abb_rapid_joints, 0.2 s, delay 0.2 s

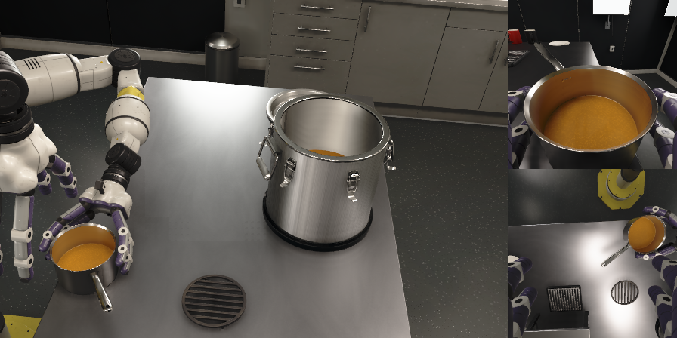R joints 158 35 -128 87 140 -103 -50, 565 -356 458, 0 0 -100, 0 100 0, 202, tips 29 -117 235, 29 116 235, -29 116 235, -29 -116 235. L joints 86 43 -97 121 -45 19 -146, 519 -94 64, -7 -95 -31, -100 8 0, 199, tips 29 113 235, 29 -112 235, -29 -112 235, -29 112 235. Torso joints 547. Camera 1052 -1107 1294, -5 77 -64, 99 11 5
T_ROB_R: MoveAbsJ [158.3,35.2,-127.7,87.5,140.4,-103.3,-50.3], vmax, fine, tool0;
T_ROB_R: g_MoveTo 201.7;
T_ROB_R: Set_thumb [29.5,-116.6,234.6];
T_ROB_R: Set_index [29.5,116.4,234.7];
T_ROB_R: Set_middle [-29.5,116.4,234.7];
T_ROB_R: Set_ring [-29.5,-116.4,234.7];
T_ROB_L: MoveAbsJ [85.7,42.9,-97.0,121.0,-45.4,19.0,-146.0], vmax, fine, tool0;
T_ROB_L: g_MoveTo 199.3;
T_ROB_L: Set_thumb [29.5,112.6,234.7];
T_ROB_L: Set_index [29.5,-112.3,234.9];
T_ROB_L: Set_middle [-29.5,-112.3,234.8];
T_ROB_L: Set_ring [-29.5,112.4,234.8];
Set_torso [547.3];

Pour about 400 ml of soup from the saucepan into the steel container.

T_ROB_L: MoveAbsJ [85.7,42.9,-97.0,120.9,-45.4,19.1,-146.0], vmax, fine, tool0;
T_ROB_L: g_MoveTo 188.1;
T_ROB_L: Set_thumb [29.5,107.3,234.8];
T_ROB_L: Set_index [29.5,-105.2,234.9];
T_ROB_L: Set_middle [-29.5,-105.3,234.9];
T_ROB_L: Set_ring [-29.5,105.2,234.9];
